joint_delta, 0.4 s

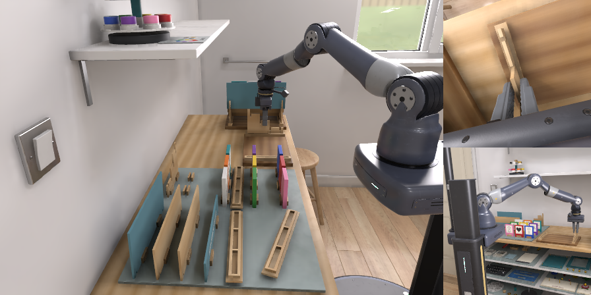R joints 63 76 36 0 67 -56, 351 -579 82, 1 0 -100, 12 99 0, 13. Torso joints 591. Base. Camera 595 812 581, -3 -91 -40, -100 5 -2

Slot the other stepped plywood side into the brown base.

R498455505500539502500 B500500500
